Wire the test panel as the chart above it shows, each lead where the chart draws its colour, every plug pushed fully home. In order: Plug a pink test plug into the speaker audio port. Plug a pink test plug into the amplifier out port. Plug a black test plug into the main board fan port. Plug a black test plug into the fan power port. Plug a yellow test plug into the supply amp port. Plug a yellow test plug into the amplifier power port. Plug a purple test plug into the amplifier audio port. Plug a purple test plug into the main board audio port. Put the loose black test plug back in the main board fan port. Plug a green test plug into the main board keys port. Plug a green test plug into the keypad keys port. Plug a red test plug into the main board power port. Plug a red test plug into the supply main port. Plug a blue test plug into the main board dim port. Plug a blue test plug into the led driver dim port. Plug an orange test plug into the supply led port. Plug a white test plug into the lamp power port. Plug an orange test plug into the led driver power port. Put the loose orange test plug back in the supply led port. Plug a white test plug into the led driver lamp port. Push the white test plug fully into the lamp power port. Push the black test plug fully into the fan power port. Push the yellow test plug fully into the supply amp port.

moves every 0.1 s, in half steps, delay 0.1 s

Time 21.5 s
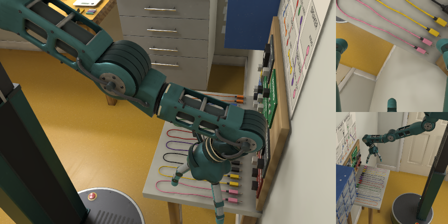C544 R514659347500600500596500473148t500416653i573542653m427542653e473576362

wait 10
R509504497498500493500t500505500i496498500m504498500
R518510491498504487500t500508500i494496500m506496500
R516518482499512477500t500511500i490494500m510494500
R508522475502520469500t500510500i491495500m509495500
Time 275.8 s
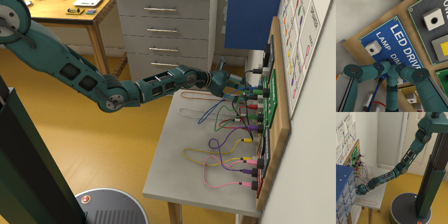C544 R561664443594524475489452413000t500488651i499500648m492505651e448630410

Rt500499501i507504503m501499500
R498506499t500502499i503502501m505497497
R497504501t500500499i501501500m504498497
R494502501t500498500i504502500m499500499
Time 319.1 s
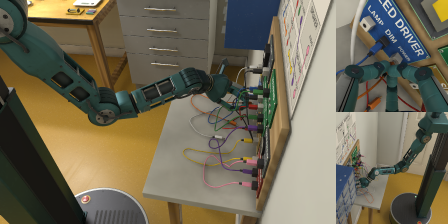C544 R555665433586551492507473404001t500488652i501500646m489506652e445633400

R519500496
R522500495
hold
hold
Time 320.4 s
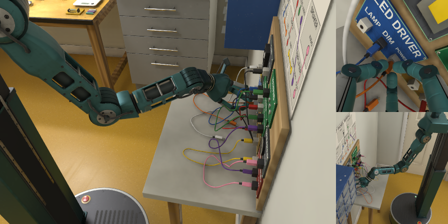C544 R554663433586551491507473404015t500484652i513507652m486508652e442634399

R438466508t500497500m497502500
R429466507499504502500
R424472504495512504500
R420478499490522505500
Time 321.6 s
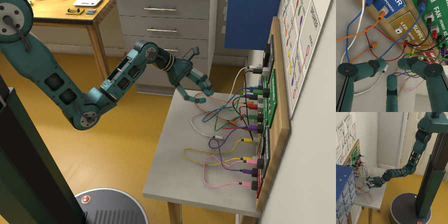C544 R521654431572553456477458412023t500480652i517510653m483510652e427639402

hold
R506516509499502502500
R513534517499504502500
R527556522500508500500
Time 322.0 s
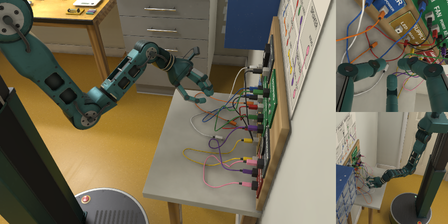C544 R522656432571553454475458413023t500480652i517510653m483510652e429638403

R540572518500510500500
R547574504
R548564488500504500500
R538546481
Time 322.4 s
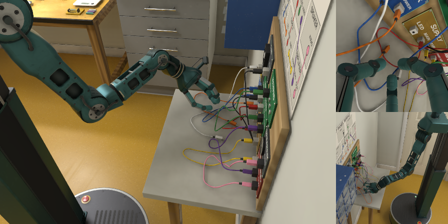C544 R530670434569553450470457415023t500480652i517510653m483510652e435636407

R524526484
R513510491
hold
R500500500
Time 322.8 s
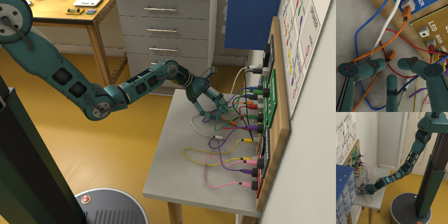C544 R535675432568553449470457415023t500480652i517510653m483510652e437635407

hold
R501500498i499499499
R505496492500494500500t500501500i500500499m501500500
R512492484502488501500
R525492475502486501500
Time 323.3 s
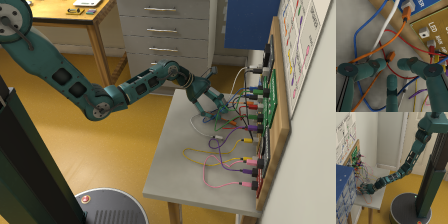C544 R536675431570553452472457414023t500480652i516509652m483510652e436636405

R533494474500490500500
R530506479
R520516487
R511522493
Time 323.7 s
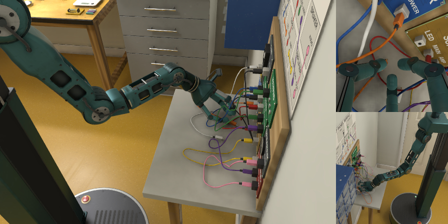C544 R542675426572553456478457412022t500481652i517510652m483510652e439635404

R504522498
R500520500
R500516500t500502500i499499500m502499500
R500512500t500505500i497498500m503498500
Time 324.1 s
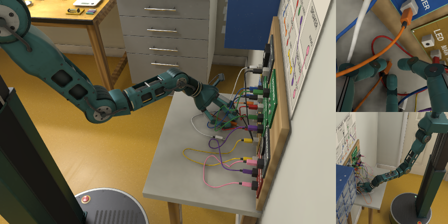C544 R543679426572553456477458412022t500481652i517510652m483510652e439635404

R498510499i495497500
R498512499t500504500i497498500m504498500
R497512498t500505500i497498501m504498500
R497512498i497498501m504497500
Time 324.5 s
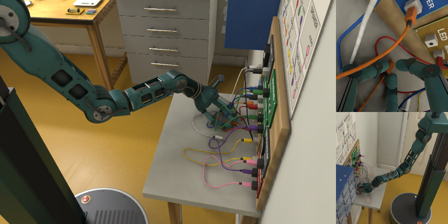C544 R543680426573553456477458412014t500486652i513507652m486508653e440635404

Rt500501500m501500500
Rt500504498i496498498m506497498
Rt500508497i493496496m510494496
R497510498
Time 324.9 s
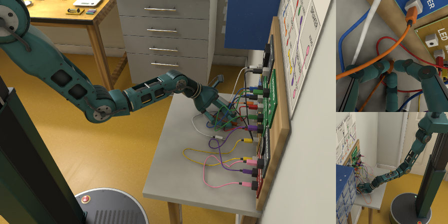C544 R543680426573552456477458412008t500487653i508505651m487507653e439635404

R494500498t500507497
R490490501t500507497m509495495
R487476506
R487464509t500506498i501501501m507496497
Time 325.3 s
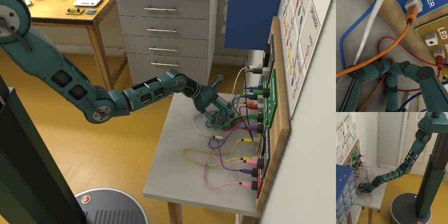C544 R541678427572553456478458412005t500488653i505503649m488507653e438635404

R491474504t500505498i502501501m506496497
R497490501
hold
hold
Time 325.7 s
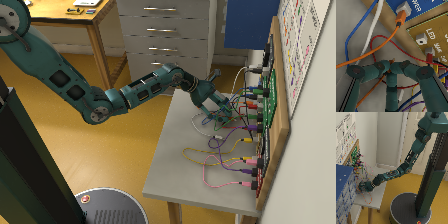C544 R540675427572553456478458412006t500488653i506504650m487507654e437636404

R494492501
R489480503
R483464501497496501500
R482456498492490502500
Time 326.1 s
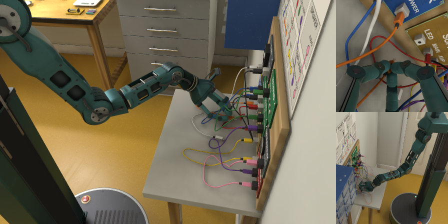C544 R538671427573553456479457412007t500488653i506504650m487507654e436636403

R491456492481482504500
R502466485472474506500
R518482476470468507500
R529498469470468507500
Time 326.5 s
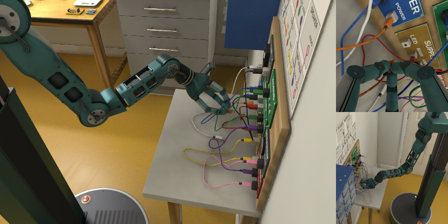C544 R537663425577549460493444417007t500488653i506504650m487507654e435637402

R539508468478478505500
R541512472486488503500
R534508479
R522506488
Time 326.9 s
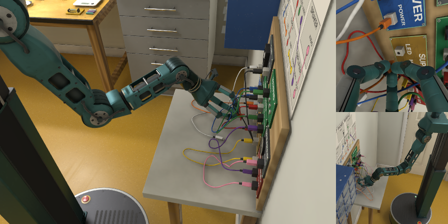C544 R546665419581546465506433426007t500488653i506504650m487507654e440635401

R512500496
hold
hold
hold
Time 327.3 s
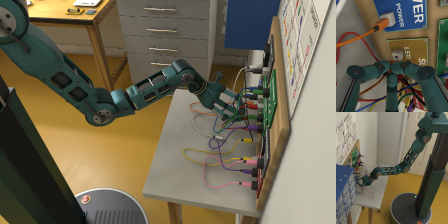C544 R548665418581546464506433426007t500488653i506504650m487507654e441635401

R504500498499498502500
R509498496501498503500
R512496496
R509498496
R507500497
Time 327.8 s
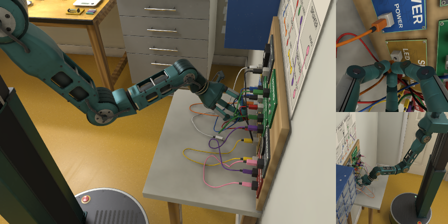C544 R549665418581547465508433426007t500488653i506504650m487507654e443634401

R506500499
R506500499
hold
hold
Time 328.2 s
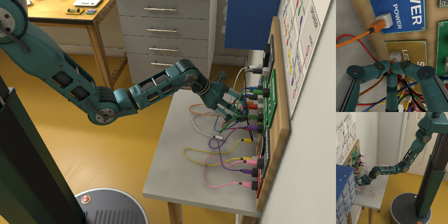C544 R550665417581547465508433426007t500488653i506504650m487507653e444634401

R508500498t500508496i497498498m510494495
R511500497t500512494i492495495m515492492
R514500497t500516492i487493492m520488488
R517500496t500516492
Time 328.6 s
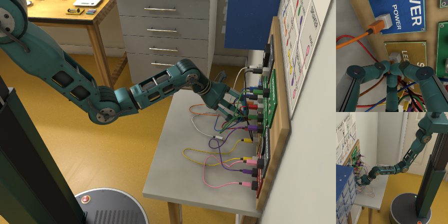C544 R551665417581548465508433426002t500489653i502501648m488507653e445633401

R519500496m520488488
R520500494
R518500495
hold
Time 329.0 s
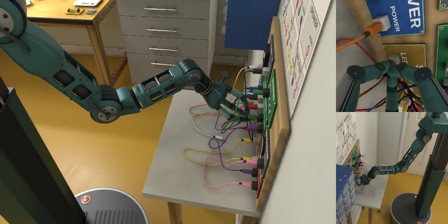C544 R552665417581548465508433426000t500489653i500500647m488507653e446633401

hold
R509500496
R507500497t500514493i495497496m518489489
R504500498t500510495i499499499m514492492
R498498499t500503498i506503503m506496497
R491492504t500493499i515509505m496502499
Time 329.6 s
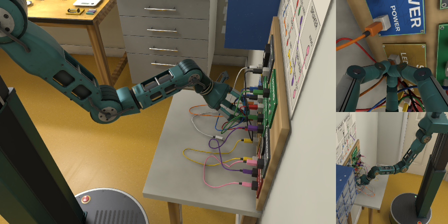C544 R552665417581548465508433426001t500488653i501501647m488507653e445633401

R481486507t500498500i511506505m500500499
R463478514t500494499i513508503m495503499
R448472519i510506502
R434472522t500496500i509505501
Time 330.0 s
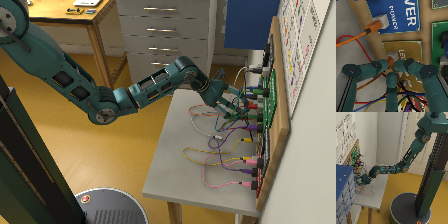C544 R545661420581547465508433426020t500482652i516509652m485509652e440635401

R424476523i505503500
R416482520i499499500
R411488517
R412500508506504499500i497498500
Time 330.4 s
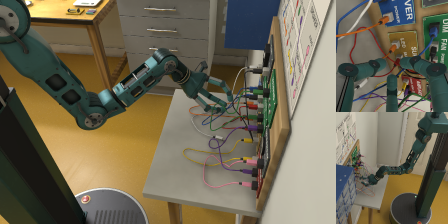C544 R530657424581547466508433426026t500480653i520511653m483510652e429639399

R418514498514508497500
R434532485527512495500
R449542475536516495500
R466538476534514495500
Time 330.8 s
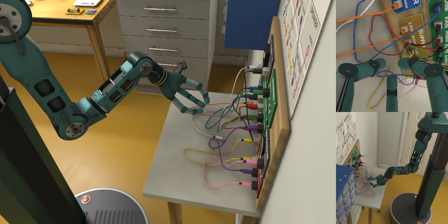C544 R514661422580550467501444417024t500480653i517510653m482510652e414641390

R478528482525510494500
R490516489514506497500
hold
hold
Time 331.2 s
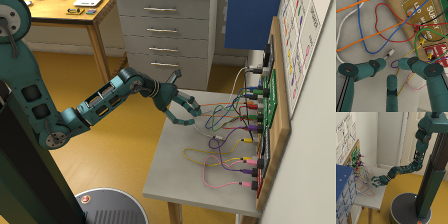C544 R510666419579553470494458409024t500480653i517510653m482510652e408641387

hold
hold
hold
hold
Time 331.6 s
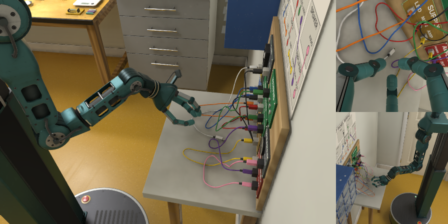C544 R510666419579553470494458410024t500480653i517510653m482510652e408641387

hold
hold
hold
hold
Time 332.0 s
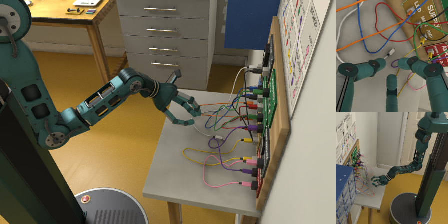C544 R510666419579553470494458410024t500480653i517510653m482510652e408641387

hold
R504504498
R511512493500502500500
R522520488500504500500
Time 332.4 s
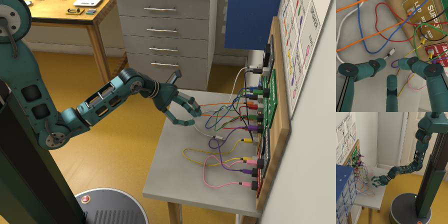C544 R511667419579553470494458410024t500480653i517510653m482510652e409641387

R528526482500504500500
R530530479500504500500
R529530480500504500500
R523522486
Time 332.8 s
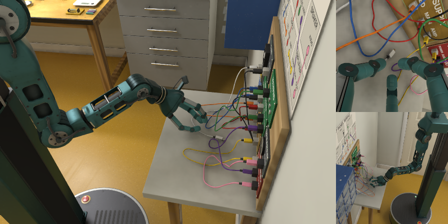C544 R517672415578553467491458410024t500480653i517510653m482510652e412641389

R515514491500502500500
R508508495
hold
hold
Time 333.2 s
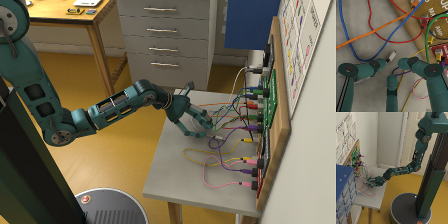C544 R519675413578553466490458410024t500480653i517510653m482510652e413641389

hold
hold
R510496495t500501500m501500501
R521492489
R534490484500502500500
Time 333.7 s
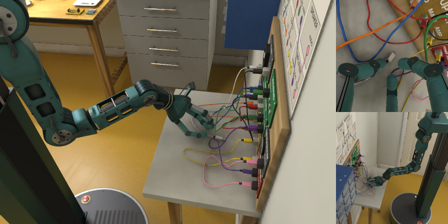C544 R522674412578553466490458410023t500481653i517510653m483510653e414641390

R538496481m501500500
R533504485i499500500
R520516491
R510520495
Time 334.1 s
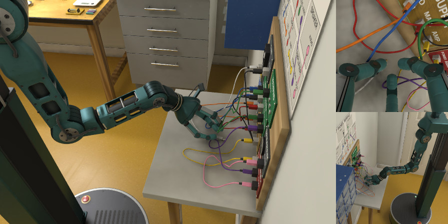C544 R528675409577553466489457410022t500481653i517510653m483510653e419641391

R504522498
R500520500
R500514500t500503500i497498500m503498500
R500510500t500505500i495497500m505497500
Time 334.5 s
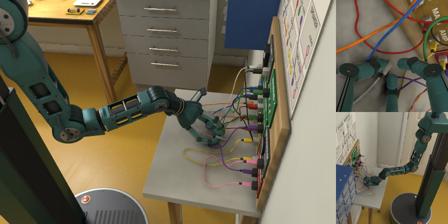C544 R529679409577553466489458410021t500482653i516509653m484509653e420641391

R500508500t500502499i497498498m503498498
R497510501t500506497i493496496m508495496
R499510502t500505500i496498500m504498500
Rt500502500i498499500m502499500
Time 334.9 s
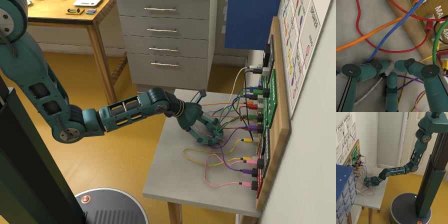C544 R529680409578553465489457410010t500486652i510506650m488507652e420641391

Rt500504498i496498498m506497497
Rt500506497i494497497m508495496
hold
R498502503
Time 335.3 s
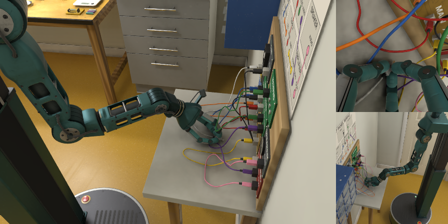C544 R528680409578553465489457410006t500487652i505503649m489507652e420641391

R494494506
R490480505
R486466508
R487468506
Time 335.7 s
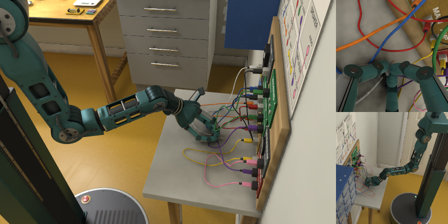C544 R526677410577553466489458410005t500486652i504502649m489507652e418641391

R493482503
hold
hold
hold
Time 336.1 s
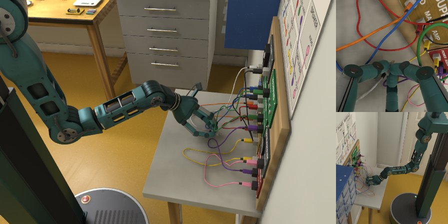C544 R526674410577553466489458410005t500486652i504502649m489507652e417641391

R492492502t500509496i496498498m511493494
R481480504t500513494i492495495m516491491
R471468512503500499500i492495495m516491490
R463460524507498497500m517490490
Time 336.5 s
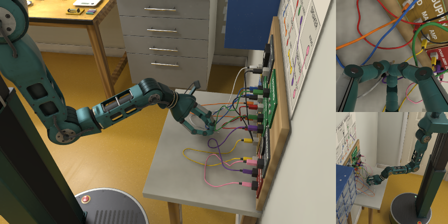C544 R522671412578553466489458410001t500487652i500500647m489506652e415641390

R466458542515496495500
R474464559524494492500
R489472574531492489500
R498480582536490487500
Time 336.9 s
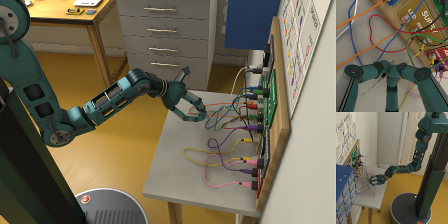C544 R517663424582553478491474404000t500487652i500500647m489506652e411641389

R508486585539490487500
R515492585539490487500
R522496585539490487500
R527498585537490486500
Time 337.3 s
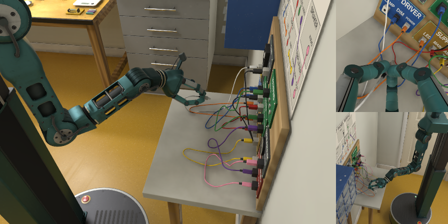C544 R520660445588548501498506400000t500487652i500500647m489506652e414641390

R535502583536490487500
R544506577534490488500
R551508565527492491500
R559510553519494493500
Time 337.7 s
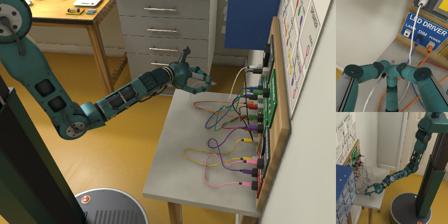C544 R528661459591540514504526404000t500487652i500500646m489506652e423640396

R570512532510496495500
R576514510
R578514485
R573512463502500501500
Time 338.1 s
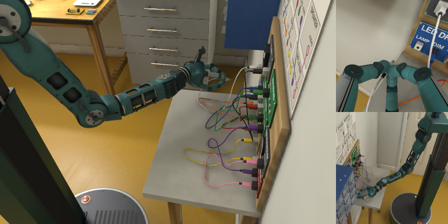C544 R544664463591537517506530405000t500487652i500500646m489506652e436636403

R563510450
R551506449t500514493
R538504462
R526502478
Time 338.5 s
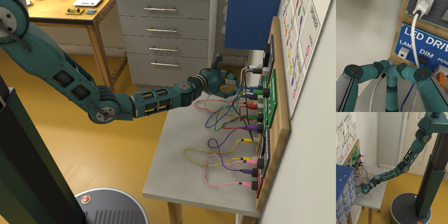C544 R555666453591537518506531405000t500487652i500500646m489506652e445633402

R513502491
R504502498
hold
hold
R506498499
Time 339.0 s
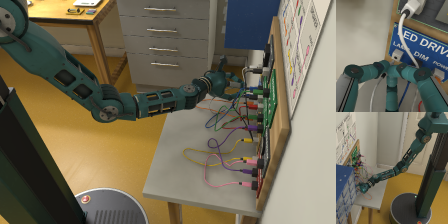C544 R557666452591537518506531405000t500487652i500500646m489506652e446632402

R509498496
R512498496
R509498496
R508498498
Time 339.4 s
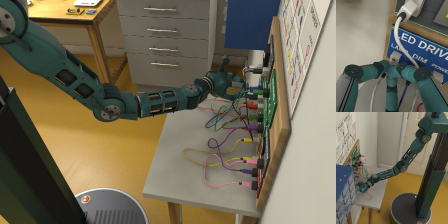C544 R559666451591537518506531405000t500487652i500500646m489506652e448632402

R507500497
hold
hold
hold
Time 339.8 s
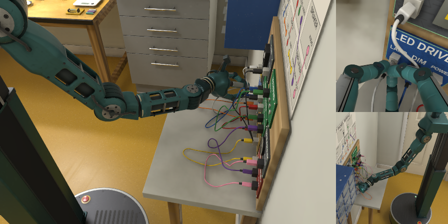C544 R559666451591537518506531405000t500487652i500500646m489506652e448631402

R508500498t500514493i495497496m518490489
R513500499i494497496
R517500496500502500500
R518500495
